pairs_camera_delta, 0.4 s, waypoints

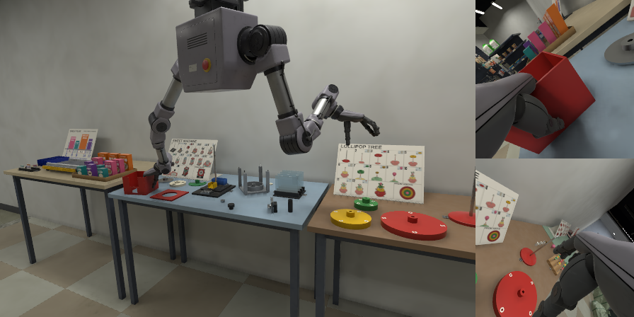R 525 -86 1202, 33 94 -7, 94 -34 -7, 96, tips 15 -12 123, 26 105 124, 5 106 125, -16 106 122, -40 102 103. L -532 168 1752, -12 96 27, 90 22 -38, 1, tips 15 -38 125, 21 -56 126, 5 -53 126, -11 -52 122, -29 -52 110. Base. Camera 524, -4 -98 -20

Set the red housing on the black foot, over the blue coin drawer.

R: position x=+0 y=+0 z=+0 thumb thumb_x=+0 thumb_y=+0 thumb_z=+0 | L: position x=-1 y=-27 z=-5 rotation rx=+0.0 ry=+0.1 rz=+0.0 grip=-1 thumb thumb_x=+4 thumb_y=-30 thumb_z=-16 index index_x=-2 index_y=+21 index_z=-8 middle middle_x=+0 middle_y=+6 middle_z=-5 ring ring_x=+0 ring_y=+8 ring_z=-3 little little_x=+1 little_y=+4 little_z=+0 | base forward=+0 left=+0 turn_left=+0.0
